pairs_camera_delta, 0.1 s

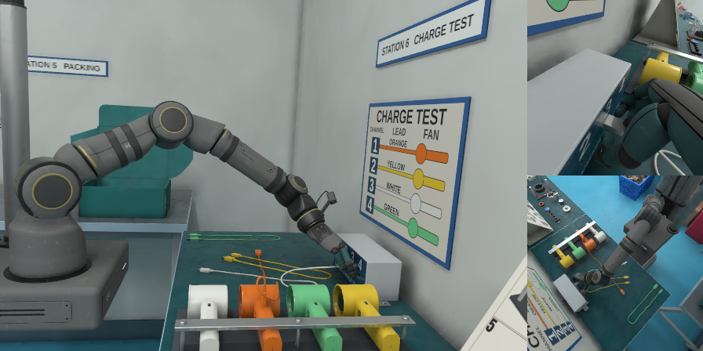R 185 204 892, 50 84 21, 16 15 -98, 14, tips 14 21 91, 14 58 91, 5 37 61. Base. Camera 356, 5 -99 -14

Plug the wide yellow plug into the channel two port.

position x=-6 y=-9 z=-2 grip=-1 thumb thumb_x=+0 thumb_y=+0 thumb_z=+0 index index_x=+0 index_y=+0 index_z=+0 middle middle_x=+0 middle_y=+0 middle_z=+0
